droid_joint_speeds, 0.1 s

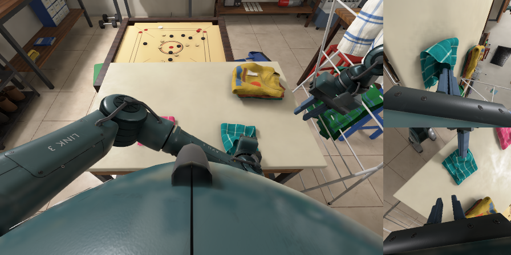R joints 67 74 -75 102 -83 70 -128, 441 -336 941, 9 32 -94, 45 83 33, 22. L joints 64 -14 -118 85 10 -81 20, 402 -172 834, 79 -22 -58, 55 -16 82, 2. Torso joints 435. Base. Head 0 55. Camera 101 0 1352, 57 0 -82, 0 -100 0

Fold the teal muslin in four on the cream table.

[0.00, 0.00, 0.00, 0.00, 0.00, 0.00, 0.00, 0.80, -0.02, -0.01, -0.01, -0.03, -0.01, 0.01, 0.00, 1.00, 0.000, 0.000, 0.000, 0.00, 0.00, 0.00]
